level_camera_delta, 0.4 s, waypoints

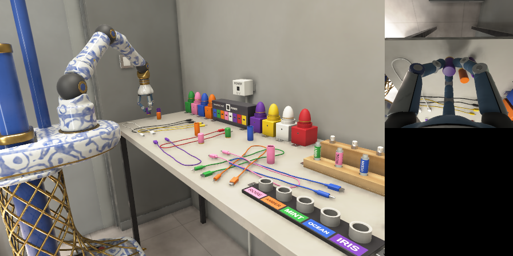R -287 301 1613, 1 100 0, 100 -1 -1, 19, tips 0 -17 147, 16 8 147, -15 9 146. Base. Camera 360, -2 26 97, 100 7 0

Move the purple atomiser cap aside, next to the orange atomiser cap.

R501522494500500500486t500510496i481491489m518493490 B500500500
